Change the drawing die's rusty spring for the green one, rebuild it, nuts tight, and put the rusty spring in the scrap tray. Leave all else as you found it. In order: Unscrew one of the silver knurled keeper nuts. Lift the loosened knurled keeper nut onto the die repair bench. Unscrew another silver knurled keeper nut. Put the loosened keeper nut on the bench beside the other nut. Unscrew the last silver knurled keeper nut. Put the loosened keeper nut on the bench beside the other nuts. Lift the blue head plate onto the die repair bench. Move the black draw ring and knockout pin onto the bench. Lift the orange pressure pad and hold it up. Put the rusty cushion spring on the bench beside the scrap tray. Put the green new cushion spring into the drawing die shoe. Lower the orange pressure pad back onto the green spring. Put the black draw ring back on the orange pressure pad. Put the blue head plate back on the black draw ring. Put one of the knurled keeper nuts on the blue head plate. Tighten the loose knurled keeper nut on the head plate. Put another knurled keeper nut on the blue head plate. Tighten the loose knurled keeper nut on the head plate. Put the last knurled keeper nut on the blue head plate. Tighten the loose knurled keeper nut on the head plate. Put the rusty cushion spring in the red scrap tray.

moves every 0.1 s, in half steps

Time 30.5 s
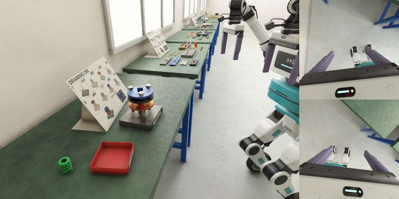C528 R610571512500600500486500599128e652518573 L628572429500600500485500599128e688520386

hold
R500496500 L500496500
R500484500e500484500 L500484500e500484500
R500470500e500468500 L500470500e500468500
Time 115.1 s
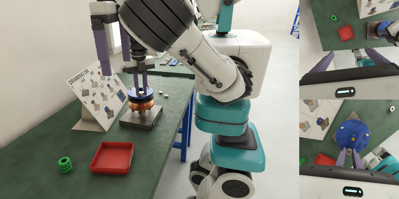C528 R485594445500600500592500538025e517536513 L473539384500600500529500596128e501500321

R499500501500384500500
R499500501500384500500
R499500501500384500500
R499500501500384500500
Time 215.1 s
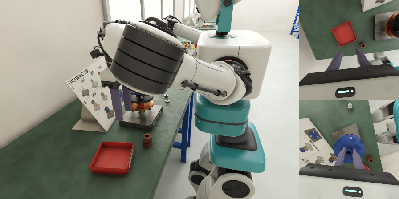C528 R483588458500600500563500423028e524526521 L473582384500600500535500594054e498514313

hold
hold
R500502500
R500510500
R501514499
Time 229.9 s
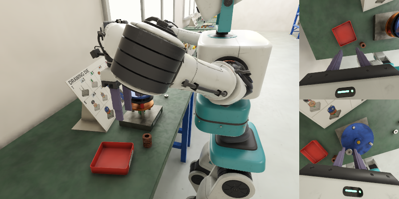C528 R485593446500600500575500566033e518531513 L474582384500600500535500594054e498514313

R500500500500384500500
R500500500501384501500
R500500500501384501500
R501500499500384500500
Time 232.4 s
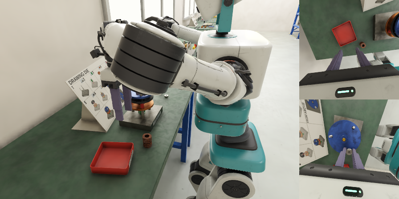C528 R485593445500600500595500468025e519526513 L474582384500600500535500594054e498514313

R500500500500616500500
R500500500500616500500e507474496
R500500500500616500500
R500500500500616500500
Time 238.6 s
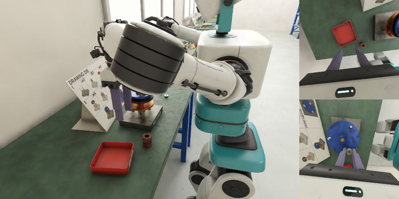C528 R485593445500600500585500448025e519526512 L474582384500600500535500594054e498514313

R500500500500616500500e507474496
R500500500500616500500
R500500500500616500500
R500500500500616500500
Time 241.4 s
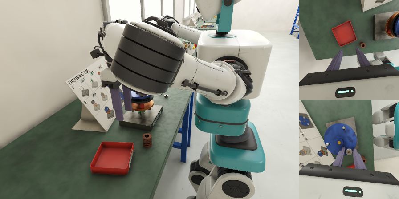C528 R485593446500600500576500435034e519525513 L474582384500600500535500594054e498514313

R499500499500384500500
R500500500500384500500
R500500500500384500500
R500500500500384500500
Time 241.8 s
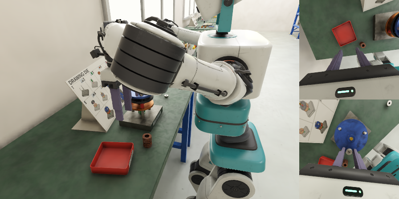C528 R485593445500600500596500528034e518529513 L474582384500600500535500594054e498514313

R500500500500386500500e497510500
R500502500500386500500
R500500500500384500500
R500500500500384500500
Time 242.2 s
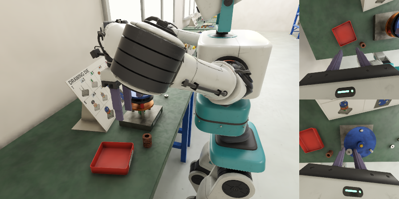C528 R485593446500600500540500591034e517533513 L474582384500600500535500594054e498514313

R500500500501384501500
R500500500501384501500
R500500500500384500500
R500500500500392500467
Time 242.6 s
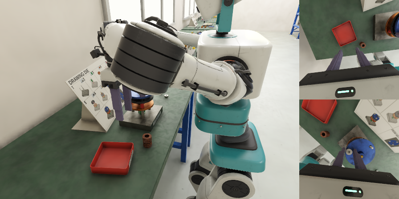C528 R485593445500600499456500590034e517536513 L474582384500600500535500594054e498514313

R500500500500432500500
R500502500500474500500
R500500500
hold
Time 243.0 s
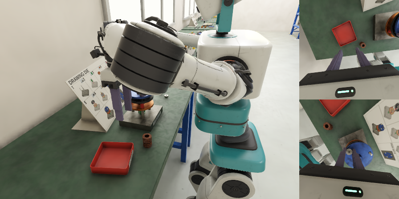C528 R485593445500600499438500579025e516537513 L474582384500600500535500594054e498514313

hold
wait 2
R500500500501550501500e501486499
R500500500501598499500
R500500500501614499500
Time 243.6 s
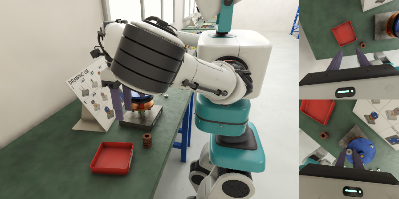C528 R485593445500600500481500598025e517535513 L474582384500600500535500594054e498514313

R500500500500616500500
R500500500500616500500
R500500500500616500500e504478499
R500500500500616500500
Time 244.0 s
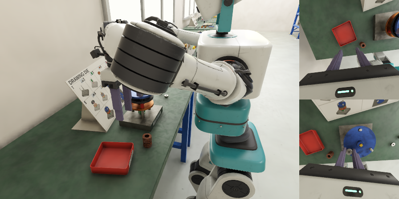C528 R485593445500600500563500577025e517532513 L474582384500600500535500594054e498514313

R500500500500616500500
R500500500500616500500
R500500500500616500500
R500500500500616500500
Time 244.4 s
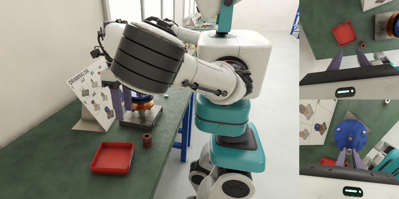C528 R485594446500600500600500500025e518529513 L474582384500600500535500594054e498514313

R500500500500616500500
R500500500500616500500
R500500500500616500500e506476497
R500500500500616500500
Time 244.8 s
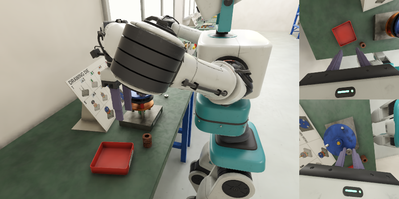C528 R485594446500600500572500431025e519525513 L474582384500600500535500594054e498514313

R500500500500616500500
R500500500500616500500
R500500500500618500500
R500500500500618500500e509474495
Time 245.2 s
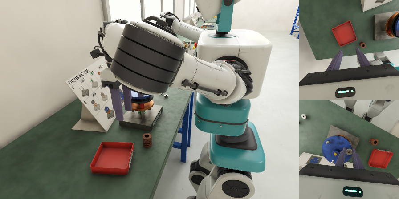C528 R485594445500600500481500402025e520521512 L474582384500600500535500594054e498514313

R499500501500616500500
R499500501500616500500
R499500501500616500500
R499500501500616500500e510470490
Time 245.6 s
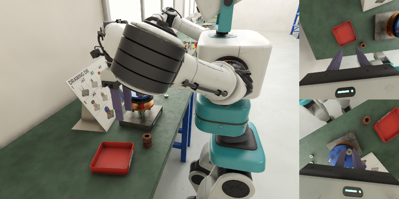C528 R485594445500600500412500452025e522515510 L474582384500600500535500594054e498514313

R499500501500608500510
R499500501500566500508
R499500501500524500500
hold
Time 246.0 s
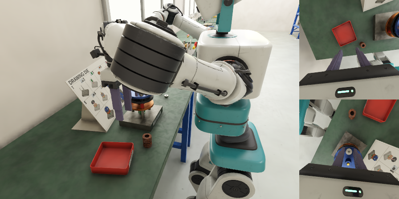C528 R485594446500600500400500492035e523511508 L474582384500600500535500594054e498514313

R501500499500492500500
R501500499500450500500
R500500500500406500500
R499500501500388500500
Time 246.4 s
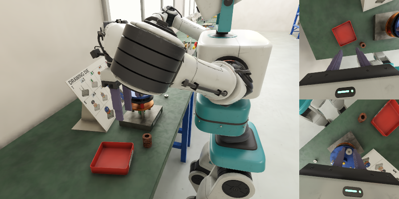C528 R485594445500600500410500457033e522514509 L474582384500600500535500594054e498514313

R500500500500384500500
R500500500499384501500
R500500500499384501500
R500500500500384500500e496516504
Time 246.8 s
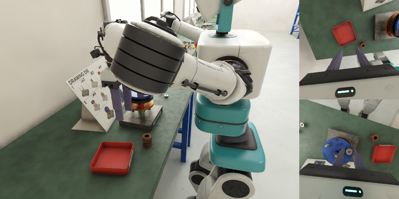C528 R485594446500600500487500401033e520520512 L474582384500600500535500594054e498514313

R500500500501384501500
R501500499501384501500 L500500500
R500500500500384500500
R500500500500384500500
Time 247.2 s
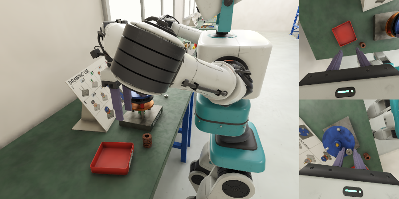C528 R485593445500600500568500427033e519524512 L474582384500600500535500594054e498514313

R500500500500384500500
R500500500500384500500
R500502500500386500500
R500502500500386500500e497512500
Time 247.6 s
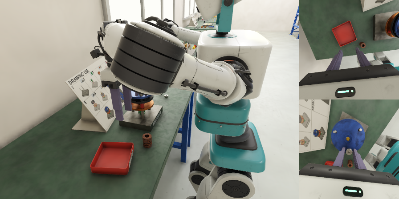C528 R485594445500600500600500505033e518529513 L474582384500600500535500594054e498514313

R500500500500384500500
R500498500500384500500
R500500500500384500500
R500502500500384500500
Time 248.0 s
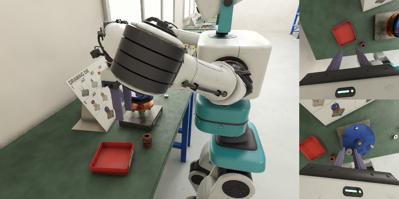C528 R485594446500600499559501581033e517532513 L474582384500600500535500594054e498514313

R500500500501384501500
R500500500501384501500e497504497
R500500500501384499500
R500500500501384499500
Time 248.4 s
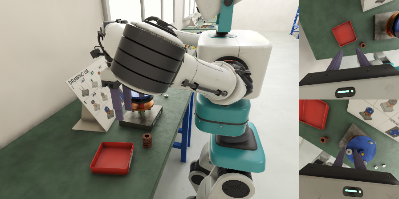C528 R485594446500600500476500597033e517535513 L474582384500600500535500594054e498514313

R500500500500392500467
R500500500499432501500
R500500500500474500500
hold
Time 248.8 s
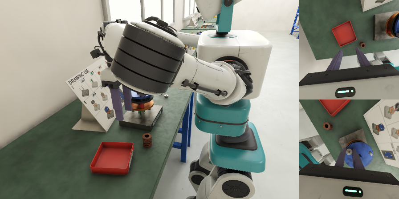C528 R485594445500600500438500578025e516537513 L474582384500600500535500594054e498514313

hold
hold
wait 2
R500500500501548501500
R500500500501594501500
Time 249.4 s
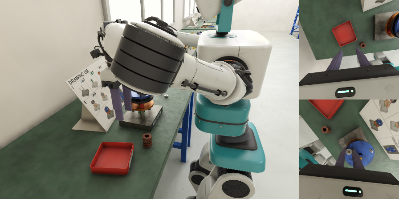C528 R485594445500600500459500591025e516536513 L474582384500600500535500594054e498514313

R500500500500610500500
R500500500500612500500
R500500500500612500500e504482502
R500500500500610500500
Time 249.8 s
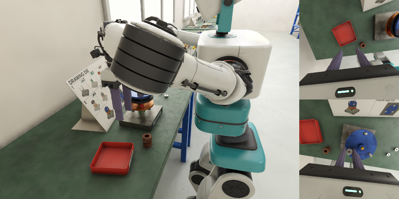C528 R485594445500600500531500595025e517534513 L474582384500600500535500594054e498514313

R500500500500610500500
R500500500500612500500
R500500500500612500500
R500500500500612500500
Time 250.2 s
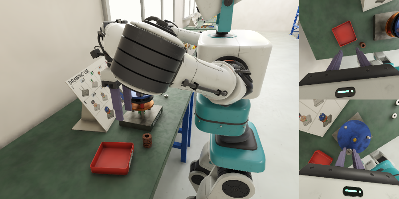C528 R485594445500600500595500530025e518531513 L474582384500600500535500594054e498514313

R500500500500612500500e504480499
R500502500500612500500
R500502500500610500500
R500502500500610500500
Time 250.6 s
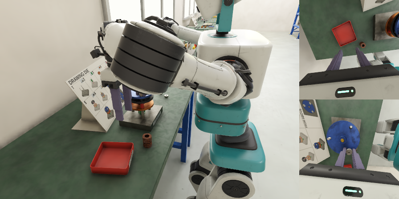C528 R485594445500600500586500449025e518527513 L474582384500600500535500594054e498514313

R500500500500612500500
R500500500500612500500e507476496
R500500500500612500500
R500500500500608500500
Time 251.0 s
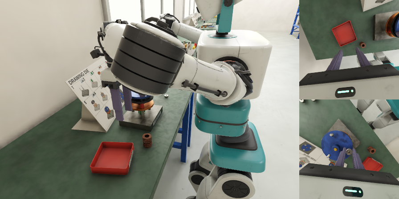C528 R485594445500600500528500404025e520523512 L474582384500600500535500594054e498514313

R500500500500592500500
R500500500500574500500
R500500500500566500500
R500500500500566500500
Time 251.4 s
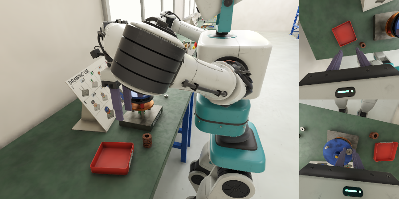C528 R485594445500600500463500407025e520520511 L474582384500600500535500594054e498514313

R500500500500566500500
R500500500500566500500
R500500500500566500500e506480495
R500500500500566500500
